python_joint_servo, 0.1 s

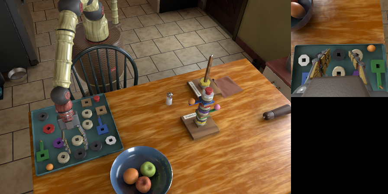R joints 42 42 25 62 20 31 -41, 672 -519 74, 38 -11 -92, -29 -96 0, 69. Torso joints 166. Base. Camera 1381 -678 1130, -53 43 -73, 63 78 1
arm.servo_j([0.740, 0.734, 0.438, 1.082, 0.350, 0.536, -0.714])
arm.gripper.move(0.069)
torso.move(0.166)
base.move(0.000, 0.000, 0.000)

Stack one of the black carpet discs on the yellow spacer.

arm.servo_j([0.733, 0.746, 0.443, 1.083, 0.339, 0.513, -0.677])
